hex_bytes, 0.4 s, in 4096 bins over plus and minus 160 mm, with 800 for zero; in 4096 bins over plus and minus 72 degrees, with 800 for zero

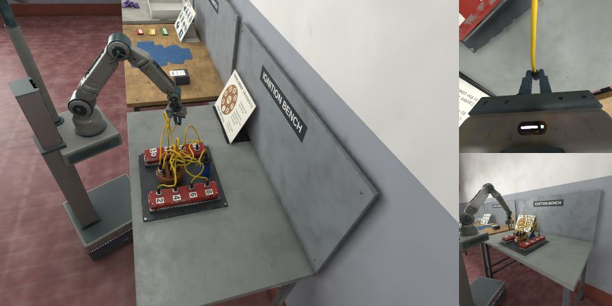R -215 1084 1313, 3 99 15, -98 0 18, 14. Base. Camera 1210, 6 71 71, 100 -9 0

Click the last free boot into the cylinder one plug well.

BF19CD5BF81EABF6C3FFF800800800
